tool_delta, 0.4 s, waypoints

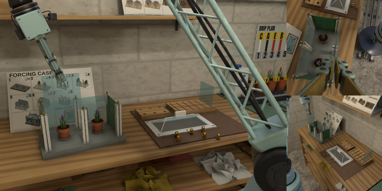R -311 226 892, 31 94 15, 44 0 -90, 2. Camera 550, 0 32 95, 100 -1 0

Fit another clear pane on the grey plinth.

R497500508500500500498
